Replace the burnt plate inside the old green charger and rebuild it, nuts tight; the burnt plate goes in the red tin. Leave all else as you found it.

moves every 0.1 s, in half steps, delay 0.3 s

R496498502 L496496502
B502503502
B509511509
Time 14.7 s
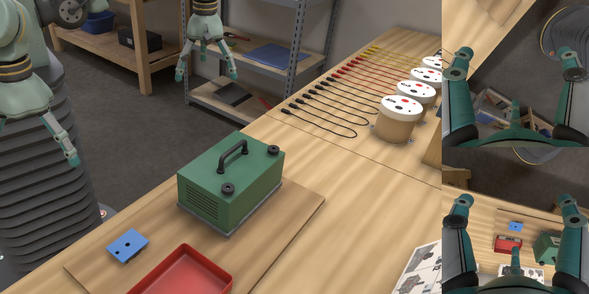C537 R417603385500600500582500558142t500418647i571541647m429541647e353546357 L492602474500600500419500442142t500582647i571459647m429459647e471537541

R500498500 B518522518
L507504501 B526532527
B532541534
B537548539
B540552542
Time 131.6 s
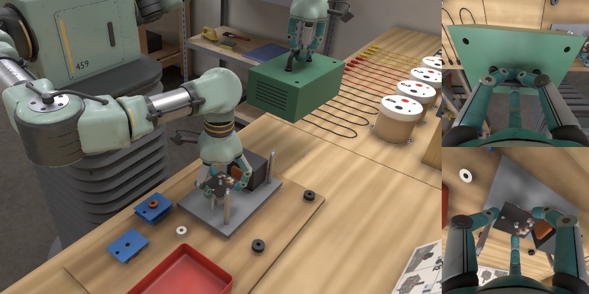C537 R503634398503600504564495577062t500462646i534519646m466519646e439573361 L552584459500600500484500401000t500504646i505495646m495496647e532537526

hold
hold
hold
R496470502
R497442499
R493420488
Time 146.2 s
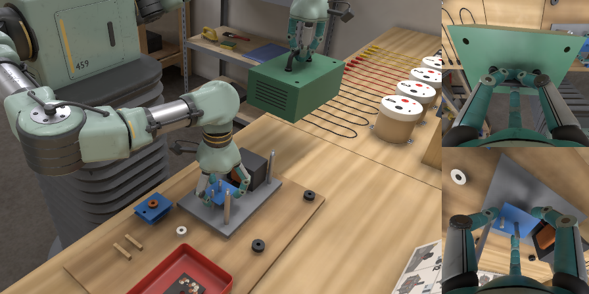C537 R502643398504600504563494578063t500461646i534519646m465519646e439579361 L552584459500600500484500401000t500504646i505495646m495496647e532537526

Ri501501500m499501500
Rt500497500i502501500m498501500
Rt500496500i503502500m497502500
Rt500495500i504502500m496502500
Rt500495500i505503500m496503500
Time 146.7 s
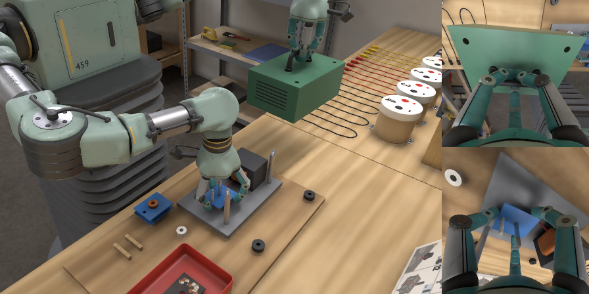C537 R502645398504600504563494578065t500460646i535520647m464520646e439580361 L552584459500600500484500401000t500504646i505495646m495496647e532537526

hold
Ri502502500
hold
hold
hold
hold
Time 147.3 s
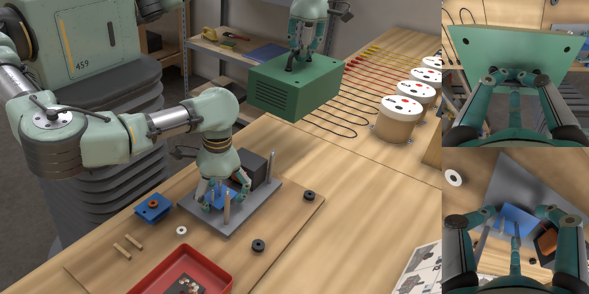C537 R502645398504600504563494578077t500454646i540523647m459523646e439580361 L552584459500600500484500401000t500504646i505495646m495496647e532537526

hold
R498462501
R498430501500502500500
R496400497
R487402489498506501500t500504500i496498500m504498500
R459430461497514504500t500512500i490494500m510494500
R431464435496526505500i490494500m510494500
R416500420497536506500t500511500i490494500m510494500
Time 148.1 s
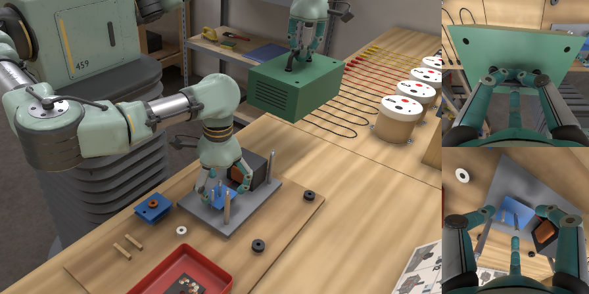C537 R502636398504600504563494577077t500454646i540523647m459523646e439575360 L552584459500600500484500401000t500504646i505495646m495496647e532537526

R420520423496542505500t500511500i489494500m510494500
R434540440498546505500t500511500i490494500m510494500
R451554456497546504500t500502500i496498499m503498499
R465564469499546503500t500503499i495497498m505497498
R473566476498544501500t500500501i499499500m501500500
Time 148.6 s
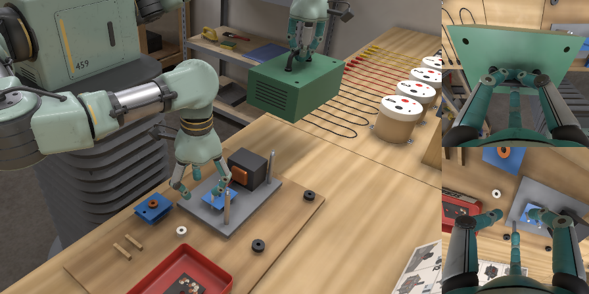C537 R490629386502600501577498564047t500469646i527516647m472516646e427570352 L552584459500600500484500401000t500504646i505495646m495496647e532537526

R481558485500532500500t500504499i496498499m504498499
R487544493m503499500
R495526498t500501500i500500501m499501501
R497512499t500502500i498499500m501499500
Rt500500501i501501501m500500501
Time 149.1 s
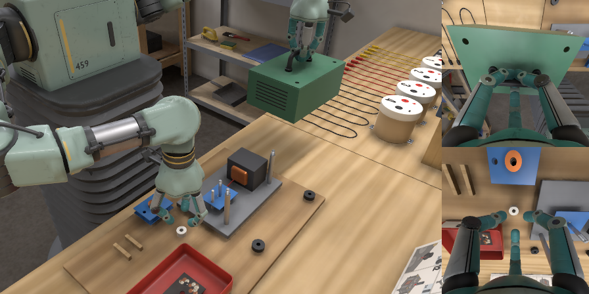C537 R483643378500600500594500535031t500476646i520511646m479512645e419581348 L552584459500600500484500401000t500504646i505495646m495496647e532537526

R498500501t500502500i497498499m503498499
Rt500499501i501501501m500500501
hold
Ri502501501
hold
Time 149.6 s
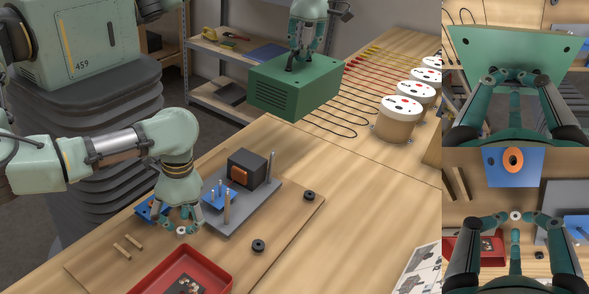C537 R482646378500600500594500534028t500478646i518511646m481511646e419582348 L552584459500600500484500401000t500504646i505495646m495496647e532537526

hold
R496512500e504504503
R496528500
R496534500
R496528500
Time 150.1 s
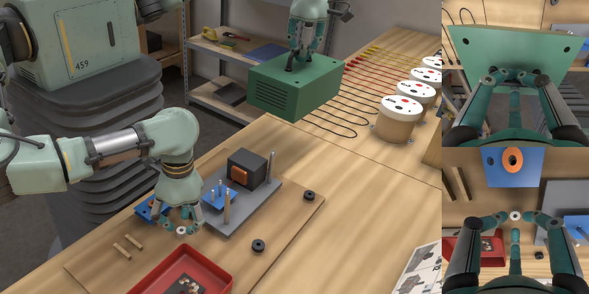C537 R483646378500600500594500534030t500477647i520512647m480512647e419582348 L552584459500600500484500401000t500504646i505495646m495496647e532537526

R497514499
hold
R496500502
Rt500509500i492496500m507496500
Rt500503499i497498499m503498499
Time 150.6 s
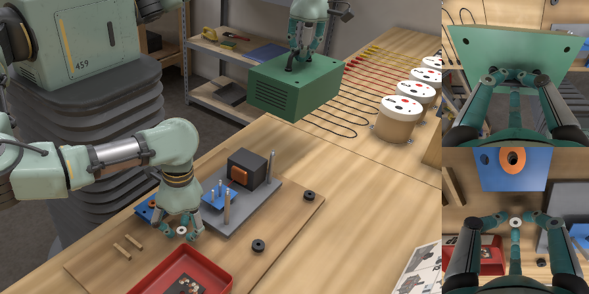C537 R482652378500600500594500534030t500477647i520512647m480512647e419585348 L552584459500600500484500401000t500504646i505495646m495496647e532537526

Rt500506498i492495497m508496497
R497500499t500507497i491494496m510495496
R497496499m508495497
R497490499i493496497
R497464499
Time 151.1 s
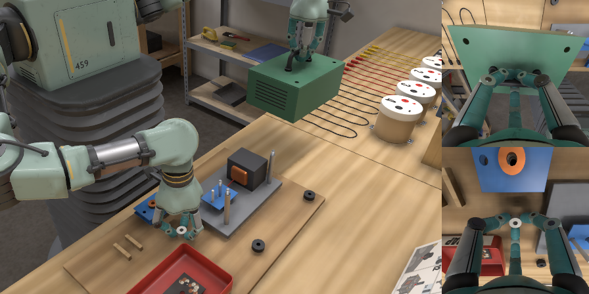C537 R482652379500600500594500534019t500482646i515508646m485509645e419585348 L552584459500600500484500401000t500504646i505495646m495496647e532537526

R497424499
R500392504
R506378511
R520392525
R542418544
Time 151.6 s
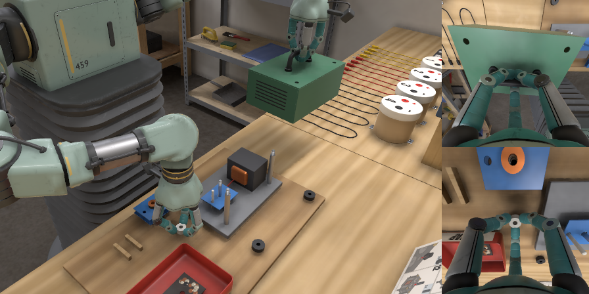C537 R482647378500600500594500534017t500483646i514508646m486508646e419582348 L552584459500600500484500401000t500504646i505495646m495496647e532537526

R557450560
R569476570
R571490573
R574498574
R558504562
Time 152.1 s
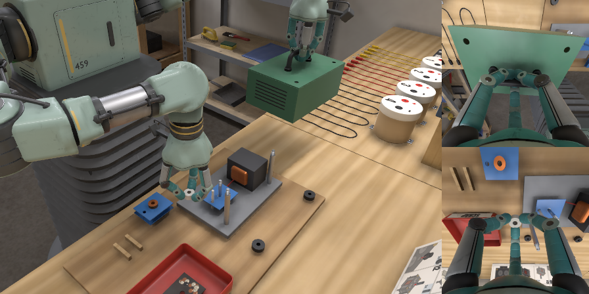C537 R490627386500600500594500534017t500483646i514508646m486508646e430569353 L552584459500600500484500401000t500504646i505495646m495496647e532537526

R534516538
R510520515
R498516501
R496508497
hold
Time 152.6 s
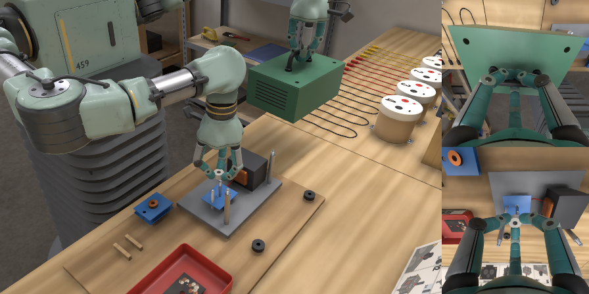C537 R503628399500600500594500534017t500483646i514508646m486508646e442570363 L552585459500600500484500401000t500504646i505495646m495496647e532537526

hold
hold
hold
hold
hold
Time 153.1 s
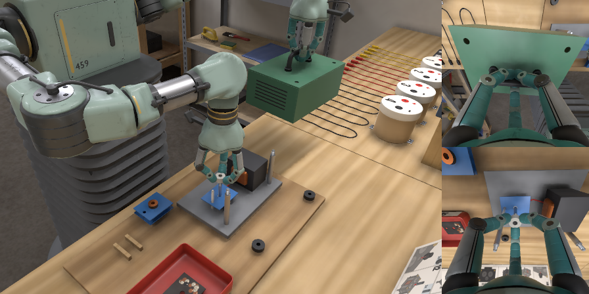C537 R503630399500600500594500534017t500483646i514508646m486508646e442571363 L552584459500600500484500401000t500504646i505495646m495496647e532537526

R496500500
R496502500
R496502500
R495502498
R497500499
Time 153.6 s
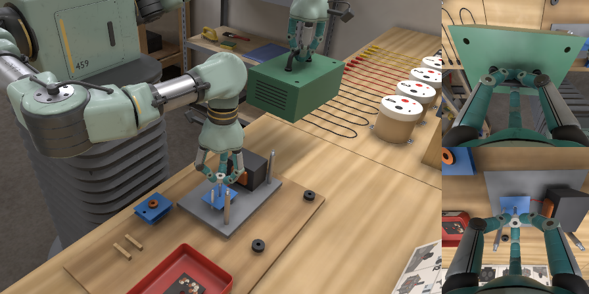C537 R503630399500600500594500534017t500483646i514508646m486508646e442572363 L552584459500600500484500401000t500504646i505495646m495496647e532537526

hold
hold
R498498501
R496498502
hold
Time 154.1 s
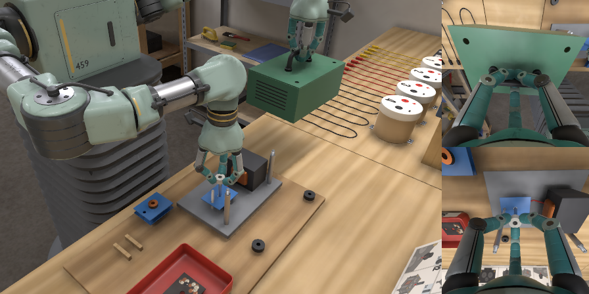C537 R503631399500600500594500534017t500483646i514508646m486508646e442572363 L552584459500600500484500401000t500504646i505495646m495496647e532537526

R494498501
hold
R495498498
R496498497
Rm507497497
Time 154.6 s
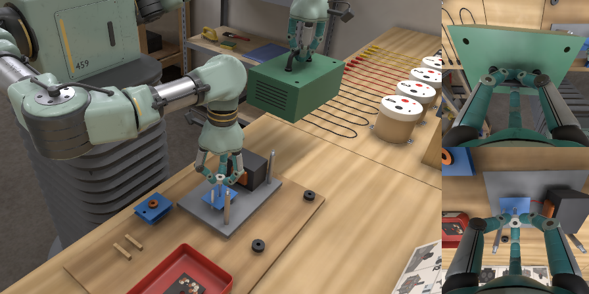C537 R503631399500600500594500534017t500483646i514508646m486508646e442572363 L552584459500600500484500401000t500504646i505495646m495496647e532537526

R497498499
R498500501
hold
R496502502
hold
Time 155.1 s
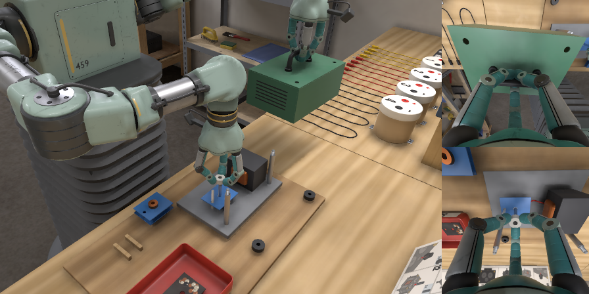C537 R503631399500600500594500534017t500483646i514508646m486508646e442572363 L552584459500600500484500401000t500504646i505495646m495496647e532537526

hold
R497498499
hold
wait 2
R496508500
R496522500
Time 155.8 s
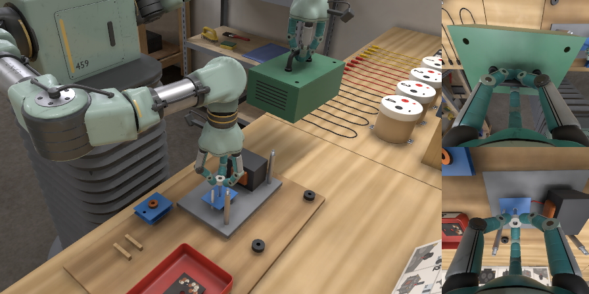C537 R503632399500600500594500534017t500483646i514508646m486508646e442573363 L552584459500600500484500401000t500504646i505495646m495496647e532537526

R496532500
R497536499
R497534499
R497532499
R496524500
R496516500t500504498i495497497m505497497
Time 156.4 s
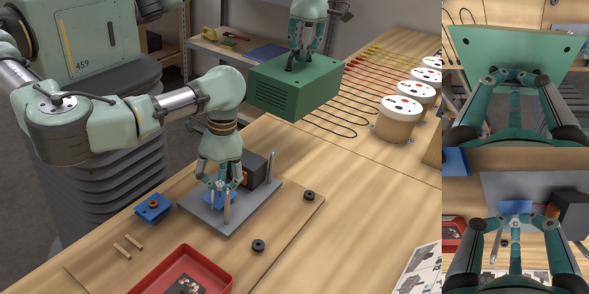C537 R503637399500600500594500534017t500483646i514508646m486508646e442577363 L552584459500600500484500401000t500504646i505495646m495496647e532537526

Rt500501499i498499499m502499499
Rt500499500i501500500m499500500
Rt500498500i502501500m498501500
Rt500497500i503502500m497502500
Rt500496500i503502500m497502500
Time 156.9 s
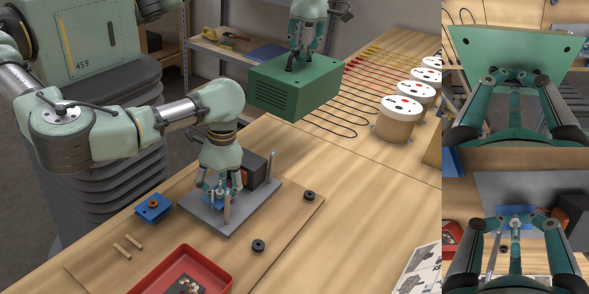C537 R503642399500600500594500534018t500483646i515508646m486509646e441580363 L552584459500600500484500401000t500504646i505495646m495496647e532537526

hold
hold
hold
R498496501
hold
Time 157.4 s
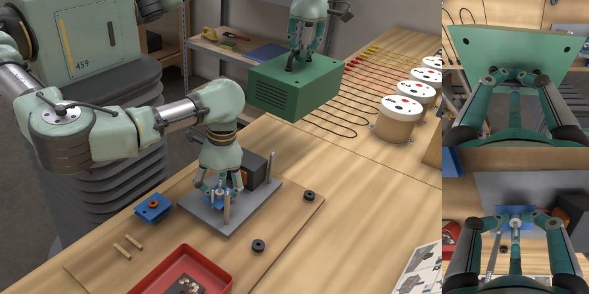C537 R503642399500600500594500534027t500478646i518511646m482511646e441580363 L552584459500600500484500401000t500504646i505495646m495496647e532537526

hold
Ri501501500m499501500
R496496500t500499500i502501500m498501500
Rt500499501
Rm499500501
R497492499i501500501
R497462499
R495430498
R483410498500494500500
R468414495500486500500t500496500i502502500m497502500
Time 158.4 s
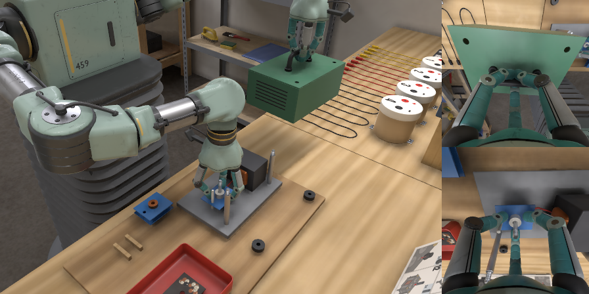C537 R503641399500600500594500534031t500477647i521512647m480512647e441579363 L552584459500600500484500401000t500504646i505495646m495496647e532537526

R446442493501472497500t500488500i510506500m490506500
R431470489503462496500t500480500i517510500m483510500
R418494487503454496500t500480500i518511500m481511500
R414502487503454496500
R409510487503452496500
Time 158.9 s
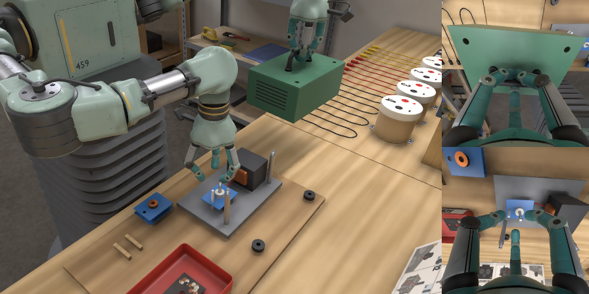C537 R496626398501600501589498546051t500466647i529517647m472516647e436569358 L552584459500600500484500401000t500504646i505495646m495496647e532537526

R404520486504456498500
R405532483502464499500
R411544482502474499500
R423552483502484499500
R435554485
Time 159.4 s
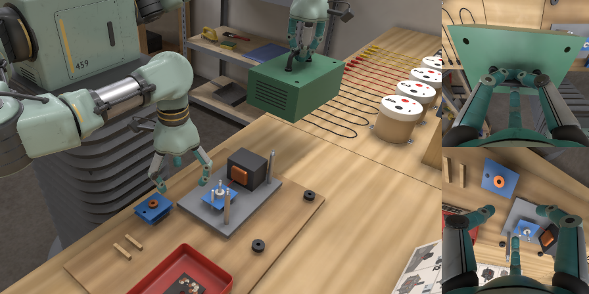C537 R477629394503600503569495573079t500453647i541524647m458524647e421571348 L552584459500600500484500401000t500504646i505495646m495496647e532537526

R458542489
R478526493
hold
hold
R498498501
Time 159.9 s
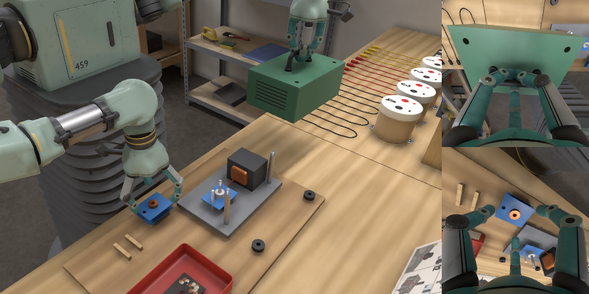C537 R465639392503600504563494577079t500453647i541524647m458524647e410577344 L552584459500600500484500401000t500504646i505495646m495496647e532537526

hold
hold
R496514500
R497528499
R497542499500502500500
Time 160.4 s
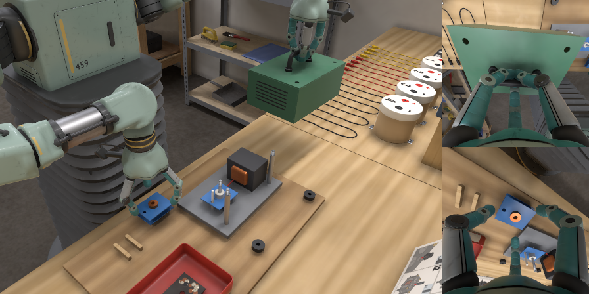C537 R465640391503600504563495577079t500453647i541524647m458524647e410578343 L552584459500600500484500401000t500504646i505495646m495496647e532537526

R498542501
R496536502
R496526502
R497514499
R497508499
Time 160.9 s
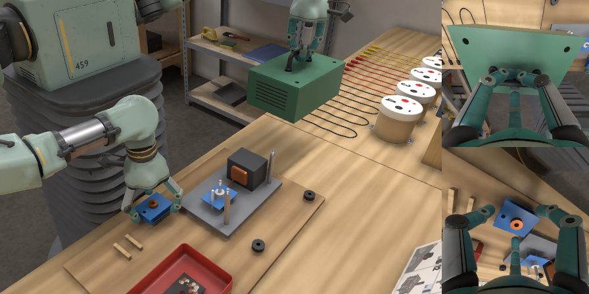C537 R465647391503600504564495577079t500453647i541524647m458524647e409582344 L552584459500600500484500401000t500504646i505495646m495496647e532537526

hold
hold
hold
Rt500509500i493495500m507496500
Rt500502499i498498499m502499499
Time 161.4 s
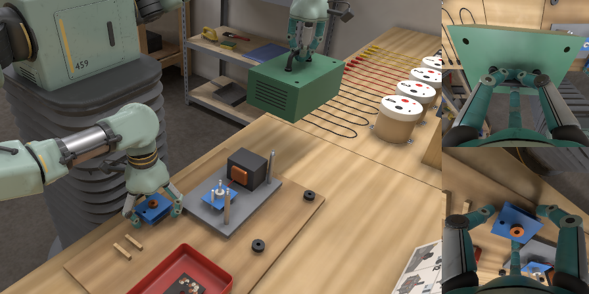C537 R465650391503600504564495577079t500453647i541524647m458524647e409584344 L552584459500600500484500401000t500504646i505495646m495496647e532537526

Rt500504499i495497499m505497499
Rt500505500i495497500m504497500
Rt500505500i496498500
Rt500504500i496498500m504498500
hold
Ri496498499m504498499
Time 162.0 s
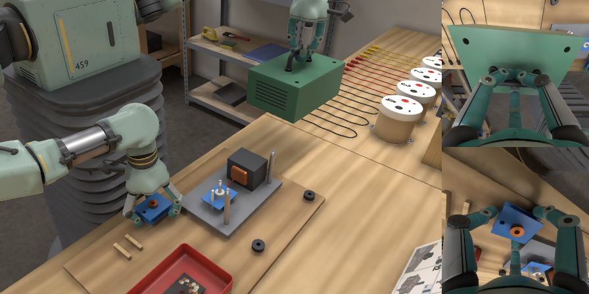C537 R465650391503600504564495577065t500460647i535520647m464520646e409585344 L552584459500600500484500401000t500504646i505495646m495496647e532537526

R496496502t500502499
R496492502
R496478502
R498458501t500502500
R500442500m504499499
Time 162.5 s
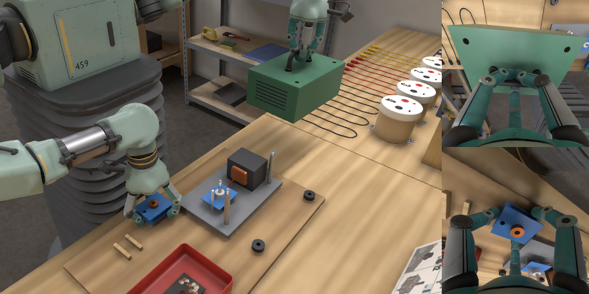C537 R465650391503600504564495577063t500461646i534520646m465520646e409584344 L552584459500600500484500401000t500504646i505495646m495496647e532537526

R504432500e510452497
R517430498
R540430494
R564436493
R583446494500498500500
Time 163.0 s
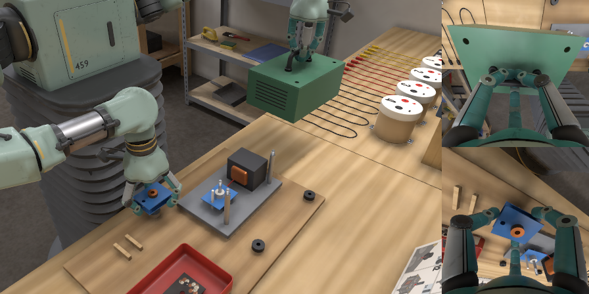C537 R466639391503600504564495577063t500461646i534519646m465520646e410577344 L552584459500600500484500401000t500504646i505495646m495496647e532537526

R590460499
R592472507
R589482518
R583490528
R577496534 L496494500
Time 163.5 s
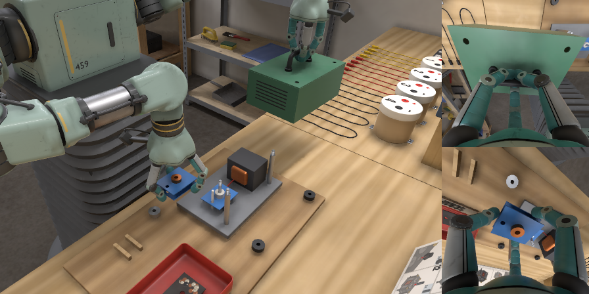C537 R483629391503600504563495577063t500461646i534519646m465520646e423569349 L552584459500600500484500401000t500504646i505495646m495496647e532537526

R574500537
R558506532
R535516522
R511520508499500498500
R498516501
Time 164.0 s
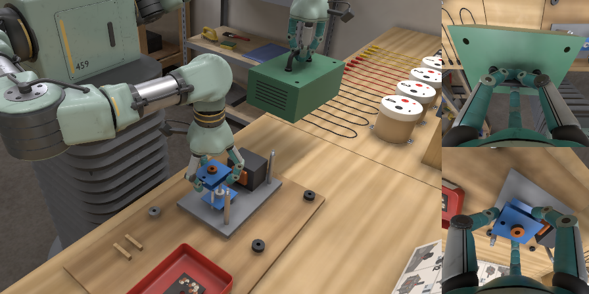C537 R501629397503600504563495577063t500461646i534519646m465520646e438568359 L552584459500600500484500401000t500504646i505495646m495496647e532537526

R496508497
hold
hold
hold
hold
